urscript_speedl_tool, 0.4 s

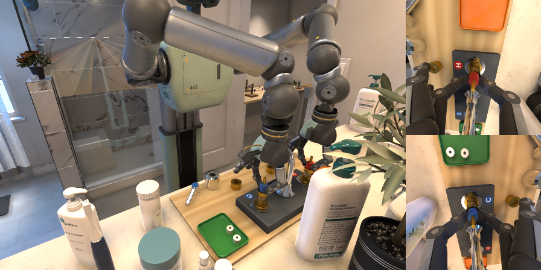R 159 359 461, -3 100 5, -53 -6 84, 13, tips 0 -17 144, 23 88 140, 0 13 146, -23 87 141. L 324 359 564, -3 100 6, 53 7 -85, 13, tips 0 17 145, 23 -84 142, 0 -14 146, -23 -85 142. Base. Camera 467, -1 41 91, 100 1 0

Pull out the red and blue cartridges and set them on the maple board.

speedl(in_tool([-0.013, 0.150, -0.025, 0.00, 0.00, 0.00]), a=5) # right
rq_move(255) # right
set_thumb([0.000, 0.003, 0.001]) # right
set_index([0.000, 0.000, 0.000]) # right
set_middle([0.000, -0.004, -0.001]) # right
set_ring([0.000, 0.001, 0.000]) # right
speedl(in_tool([-0.013, -0.149, -0.024, 0.00, 0.00, 0.00]), a=5) # left
rq_move(255) # left
set_thumb([0.000, -0.004, -0.003]) # left
set_index([0.000, 0.007, 0.004]) # left
set_middle([0.000, 0.000, 0.000]) # left
set_ring([0.000, 0.012, 0.003]) # left
set_base([0.000, 0.000, 0.000])
